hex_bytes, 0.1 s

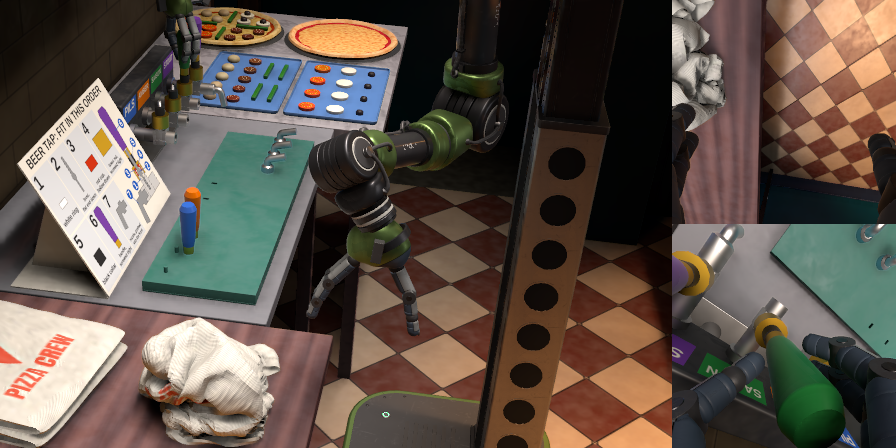R -299 793 2123, 14 97 -18, 59 -23 -77, 29, tips 0 -24 145, 12 22 146, -12 23 147. L 89 827 1180, -12 98 -15, 99 10 -13, 126, tips 0 75 145, 12 -74 147, -12 -74 147. Base. Camera 994, 3 50 87, 100 -6 0

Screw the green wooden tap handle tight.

8057F2805800819784C5D800800800800800800800800800800800800800800800000800800800800800800800800800800800800
